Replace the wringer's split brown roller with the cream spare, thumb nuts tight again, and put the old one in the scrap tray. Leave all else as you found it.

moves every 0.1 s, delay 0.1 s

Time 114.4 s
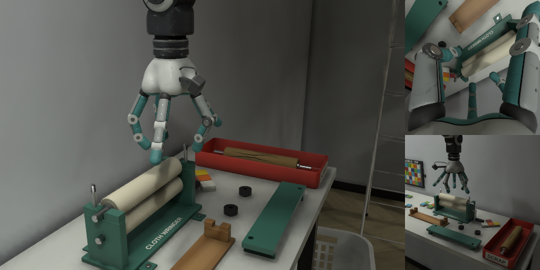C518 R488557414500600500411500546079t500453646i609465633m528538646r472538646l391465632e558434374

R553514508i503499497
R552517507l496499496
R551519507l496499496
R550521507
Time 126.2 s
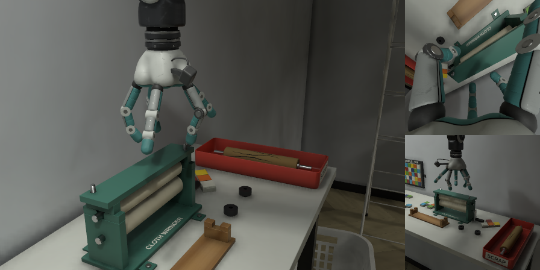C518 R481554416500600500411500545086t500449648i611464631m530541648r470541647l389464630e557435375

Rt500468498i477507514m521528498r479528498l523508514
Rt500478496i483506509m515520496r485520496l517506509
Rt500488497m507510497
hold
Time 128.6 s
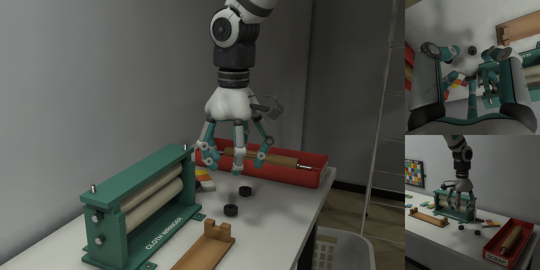C518 R512574428500600500401500517068t500451647i537488647m522531647r477531647l463488647e565434384

R501524499t500511500i495502500m497496500r503496500l505502500
R501519499t500511500m499498500
R501515500t500504499i492503498m495493498r505493498l508503498
R501512500t500516493i476508488m485480488r515479488l524508488
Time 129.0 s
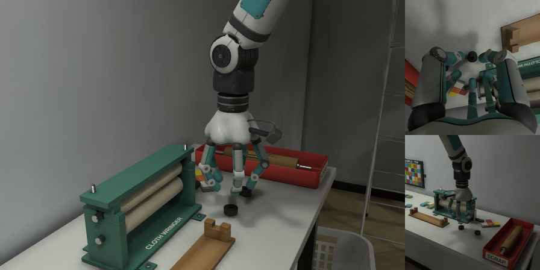C518 R512584428500600500401500517051t500464647i531490647m519526647r481526647l469490647e561440388

R501507500t500502500i501500500m500501500r500501500l499500500
Rt500501500i501500500m500501500r500501500l500499500
Rt500496504i513496506m508511506r492511506l487496506
hold
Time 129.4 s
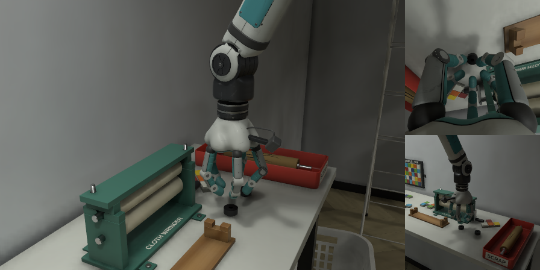C518 R512587428500600500401500517039t500469645i524492644m514521644r485521644l476492644e560443389

Rt500500501i505498502
Rl498499500
Rr499501500
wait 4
R500499499
hold
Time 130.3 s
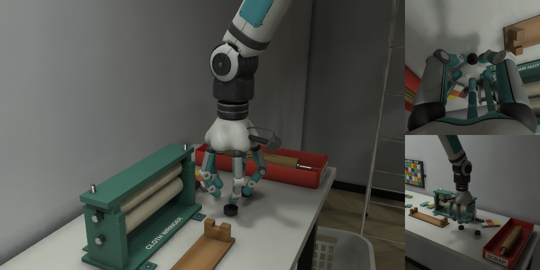C518 R512587428500600500401500517047t500468646i530490647m518525647r481526647l470490646e560443389

hold
hold
R502507499500499500500
R502515499
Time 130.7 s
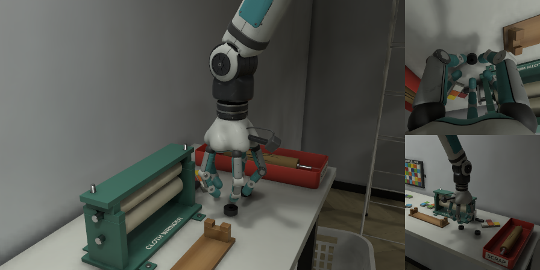C518 R512587427500600500401500517047t500468646i530490647m518525647r481526647l470490646e559443389

R501520499
R501519500
R501516500
R502511499
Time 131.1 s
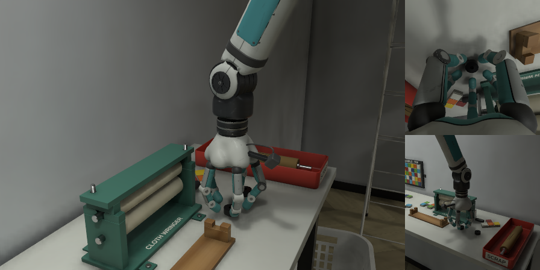C518 R512596427500600500401500516047t500468646i530490647m518525647r481526647l470490646e557448391

R501505499
R501501500
hold
hold
Rt500501500i498501500m499498500r501498500l501500500
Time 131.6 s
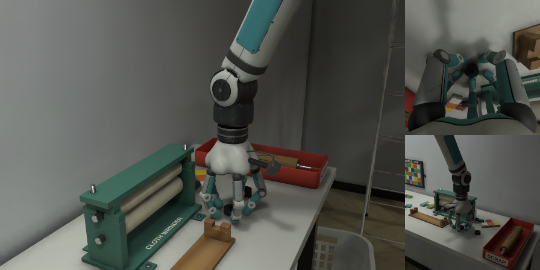C518 R512598427500600500401500516047t500468646i530490647m518525647r481526647l470490646e556450392

Rt500505500i495502500m497495500r503495500l504502500
Rt500508500i491503500m495492500r505493500l508503500
Rt500510500i489503500m495493500r507491500l510503500
Rt500505500i494502499r504495499l507502500
Rt500505500i495502499m497496499r504495499l505501500
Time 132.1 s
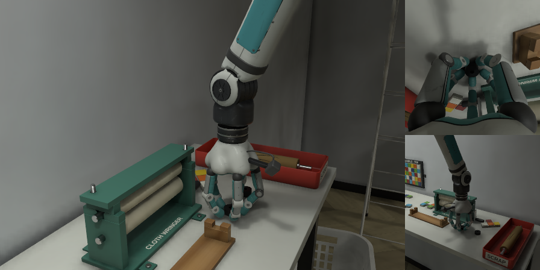C518 R512598427500600500401500516030t500477647i521493647m514519647r486518647l478493647e556450392

Rt500502499i496502498m497496498r503496498l503501498
R501497500t500507497i489504495m493491495r507491495l510503495
R501488500t500511493i483505490m489485490r510486490l516506490
R501476500t500512493i482505489m489485489r511485489l517506490
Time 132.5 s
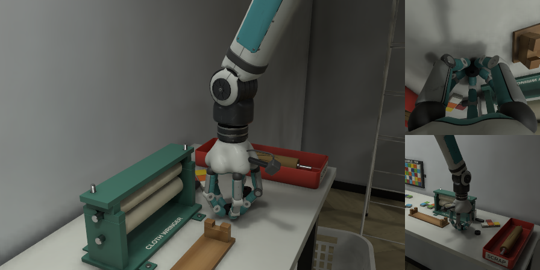C518 R512597427500600500401500516025t500479646i518494646m512516647r488516646l480493646e556450391

R501462499t500509495i487504492m491488492r509488492l512505493
R501451499t500508496i487504493
R501445500t500509496i486504493l513506493
R500443500t500511495i484505491m490487491r510487491l515507492
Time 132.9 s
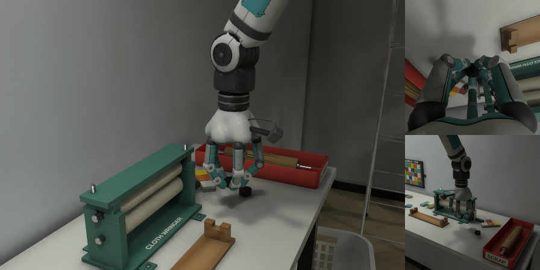C518 R512579427499600500401499516023t500480646i518494646m512516646r488515646l481493646e561439387

R498443498500496499500t500512493i482505489m488485489r512485489l517508490
R494445495500490499500t500513493i481506489m488484489r512484489
R484455489500477500500i481505489
R474467482500463500500
